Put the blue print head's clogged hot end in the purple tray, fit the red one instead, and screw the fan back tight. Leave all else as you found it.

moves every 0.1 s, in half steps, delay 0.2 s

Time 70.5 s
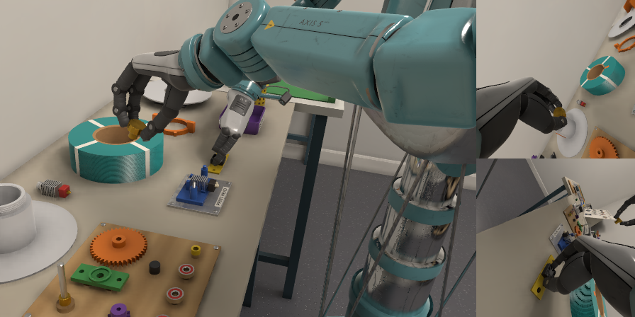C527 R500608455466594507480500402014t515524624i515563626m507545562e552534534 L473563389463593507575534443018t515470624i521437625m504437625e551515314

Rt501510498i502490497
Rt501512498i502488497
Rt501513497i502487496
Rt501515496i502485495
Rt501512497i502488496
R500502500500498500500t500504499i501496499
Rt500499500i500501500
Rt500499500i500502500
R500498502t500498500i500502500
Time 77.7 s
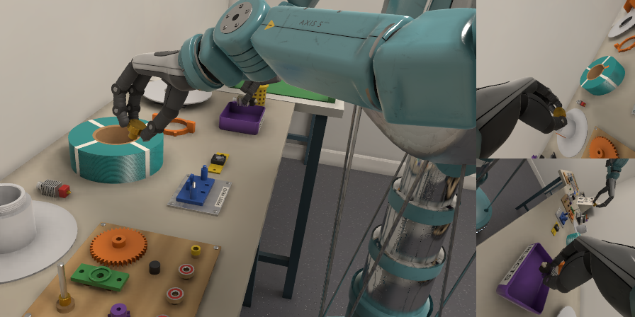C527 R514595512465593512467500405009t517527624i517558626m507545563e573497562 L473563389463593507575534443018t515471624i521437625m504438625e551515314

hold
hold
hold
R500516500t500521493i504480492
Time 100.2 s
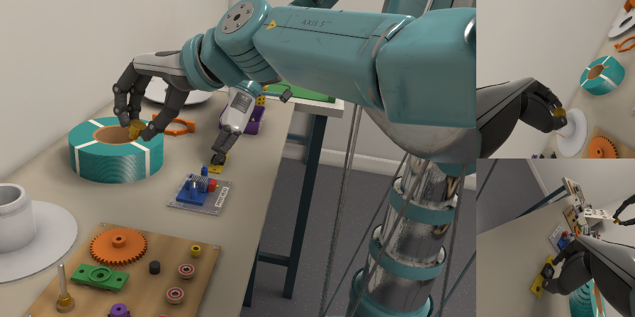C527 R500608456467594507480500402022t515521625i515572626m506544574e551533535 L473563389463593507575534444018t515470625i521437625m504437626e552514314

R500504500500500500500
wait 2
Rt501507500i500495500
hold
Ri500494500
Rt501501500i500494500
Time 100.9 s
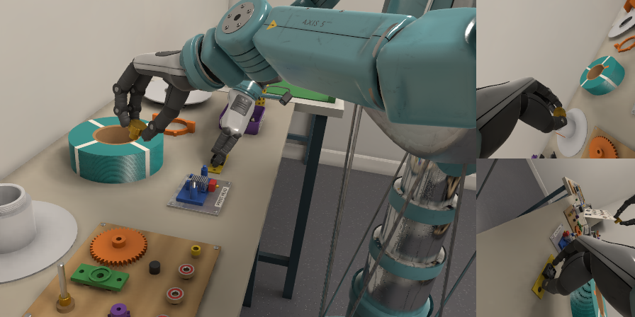C527 R500608456466594507480500402019t515523625i515571626m506544574e551534534 L473563389463593507575534444018t515470625i521437625m504437626e552514314

Ri500494500
Ri501493500
Ri501493500
Rt501507498i501494498
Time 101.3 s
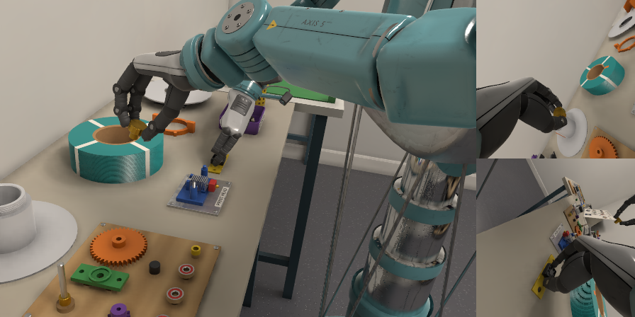C527 R500608456466594507480500402015t514524625i515566626m506544574e551534534 L473563389463593507575534444018t515470625i521437625m504437626e552514314

R502504504t501514497i502489496m500500497
Rt502521495i503484494
R502494502i503483494m500500497
R500478502m500500497
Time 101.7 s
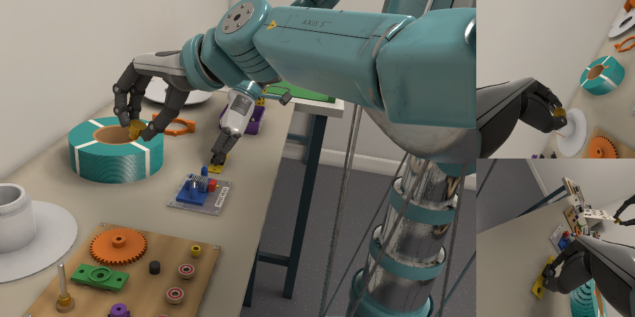C527 R500608456466594506480500402014t515525624i515563626m506544574e551534534 L473563389463593507575534444018t515470625i521437625m504437626e552514314

R498456496t501516496i502485495m500500497e489480513
R497442492t501510498i501490497m500500497
R491438469t501509498i501492498m500500497
R482438435m500500497
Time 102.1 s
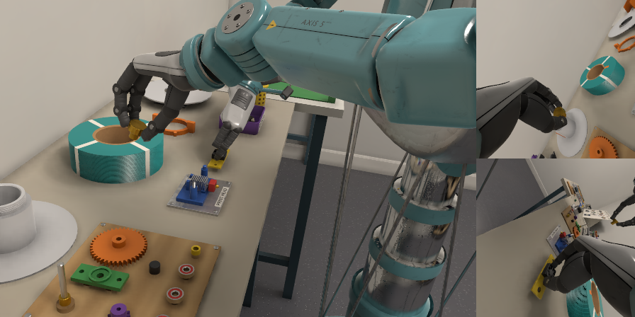C527 R500602456466594507480500402013t515526625i516563626m507544569e550531536 L473563389463593507575534444018t515470625i521437625m504437626e552515314

R475450406m500500497
R472468390i501491497m500500497
R472490394
R478510412i501490497m500501498
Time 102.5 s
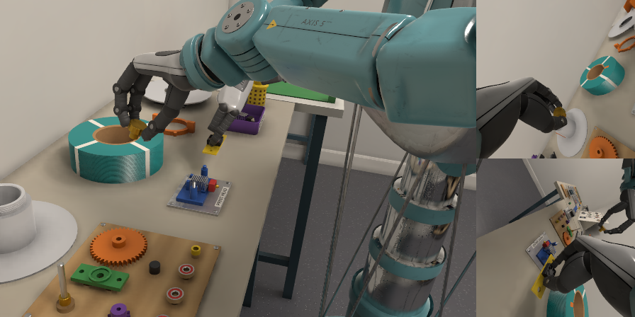C527 R497592444467594507481500402013t515526625i515564626m507544566e544532529 L473563389463593507575534444018t515470625i521437625m504437626e552514314

R485524441t501512497i502488497
R493526470t501513497i502486496
R497518490t501515496i502485495
R500510500t500510498i501490497
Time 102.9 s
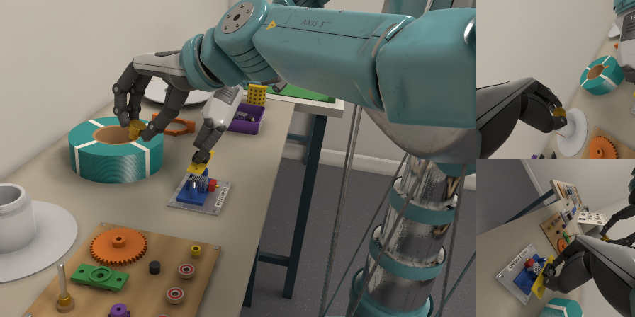C527 R492593425467594507480500402013t515526625i515564626m507545563e537538511 L473563389463593507575534444018t515470625i521437625m504437626e552514314

R502504500t500509498i501491498
hold
Rt501509498
R500500500
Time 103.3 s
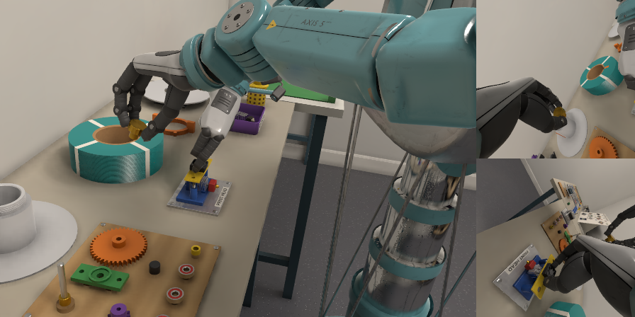C527 R492595424467594507480500402013t515526625i515564626m507545563e538538511 L473563389463593507575534444018t515470625i521437625m504437626e552514314

hold
hold
R500504500500500502500
R502508500
R502508498
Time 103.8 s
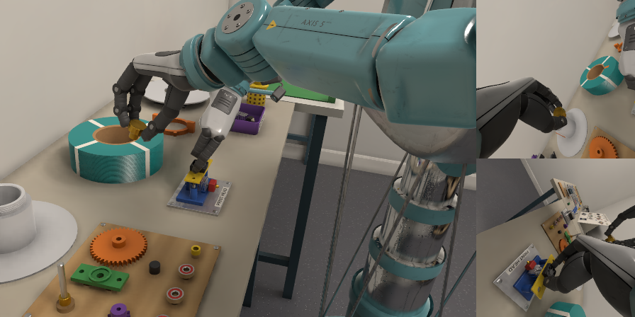C527 R492596424466594507480500402014t515526625i515564626m507545563e538539511 L473563389463593507575534444018t515470625i521437625m504437626e552514314

R500506498
R500506500
R500510500t501511498i502490497
R498508500t501509498i502491497
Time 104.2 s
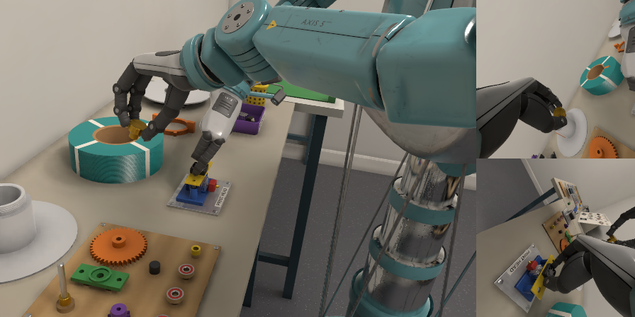C527 R492597424466594507480500402014t515525625i515564626m507545563e538539510 L473563389463593507575534444018t515470625i521437625m504437626e552514314

R500508500
R500508500
R500506500t500510498
R500504500
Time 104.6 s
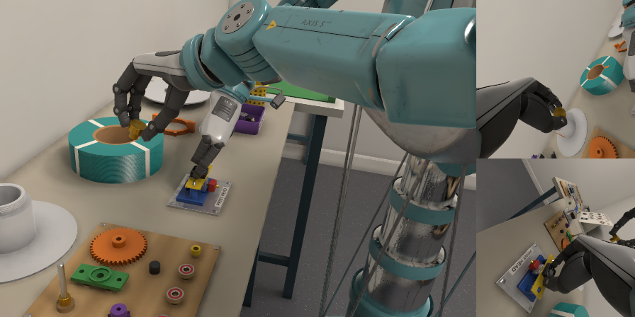C527 R492599424466594507480500402014t515525625i516563625m507545563e539540510 L473563389463593507575534444018t515470625i521437625m504437626e552514314

R500506500
Rt501511498
Rt501513497i501489497
Rt501515497i501488497
Rt502516496i502486496
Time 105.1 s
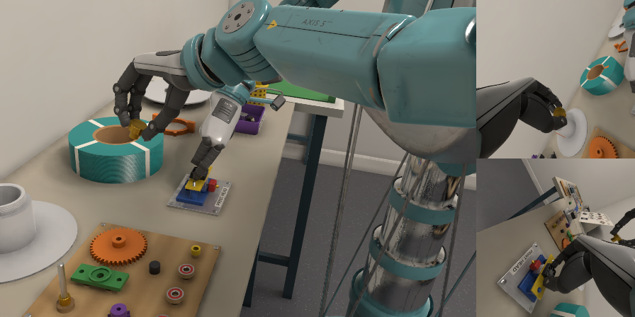C527 R492599424466594507480500402014t515525625i515563625m507545563e539540510 L473563389463593507575534444018t515470625i521437625m504437626e552514314

Rt502518495i502485495
R500500500t502519495i503484495
hold
hold
Rt502518495
R500500500
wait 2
